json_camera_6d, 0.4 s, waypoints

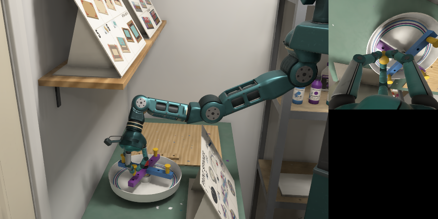R -116 221 1338, -1 92 40, 34 -37 86, 11, tips 0 -12 153, 13 7 153, -13 7 152. Base. Camera 869, 1 -92 -39
{"arm": {"position": [-0.116, 0.221, 1.338], "rotation": [-0.939, -0.149, 0.309, 0.343, -0.371, 0.863], "gripper": 0.011, "thumb": [0.000, -0.012, 0.153], "index": [0.013, 0.007, 0.153], "middle": [-0.013, 0.007, 0.152]}, "base": [0.000, 0.000, 0.000]}

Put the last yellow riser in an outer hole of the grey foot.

{"arm": {"position": [-0.119, 0.242, 1.344], "rotation": [-0.939, -0.156, 0.306, 0.343, -0.395, 0.852], "gripper": 0.000, "thumb": [0.000, -0.004, 0.149], "index": [0.004, 0.001, 0.149], "middle": [-0.005, 0.003, 0.148]}, "base": [0.000, 0.000, 0.000]}
